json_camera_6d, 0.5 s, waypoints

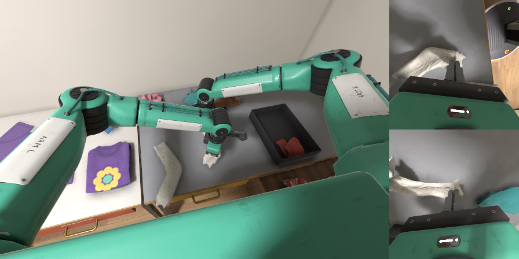R 45 -28 803, 0 58 81, -58 -66 47, 4. L 81 98 711, 0 58 81, -31 77 -56, 2. Base. Head -12 54. Camera 1512, 0 -58 -81
{"right": {"position": [0.045, -0.028, 0.803], "rotation": [-0.814, 0.470, -0.342, -0.582, -0.661, 0.474], "gripper": 0.004}, "left": {"position": [0.081, 0.098, 0.711], "rotation": [0.951, 0.250, -0.181, -0.309, 0.772, -0.555], "gripper": 0.002}, "base": [0.000, 0.000, 0.000], "head": [-0.211, 0.942]}

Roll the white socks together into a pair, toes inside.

{"right": {"position": [0.002, -0.019, 0.769], "rotation": [-0.813, 0.471, -0.342, -0.582, -0.660, 0.474], "gripper": 0.004}, "left": {"position": [0.038, 0.106, 0.678], "rotation": [0.951, 0.250, -0.181, -0.308, 0.772, -0.556], "gripper": 0.003}, "base": [0.000, 0.000, 0.000], "head": [-0.212, 0.942]}
